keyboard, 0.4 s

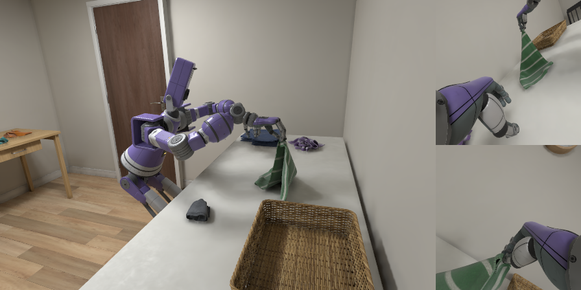R 264 329 1106, 52 83 -22, 76 -56 -32, 0, tips 15 44 124, 23 55 127, 6 44 122, -13 47 121. L 198 460 1639, 17 97 -20, -62 26 74, 47, tips 15 -16 124, 21 -78 125, 4 -78 125, -13 -78 122. Base. Camera 1393, -1 30 95, 100 5 0

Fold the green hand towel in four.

-
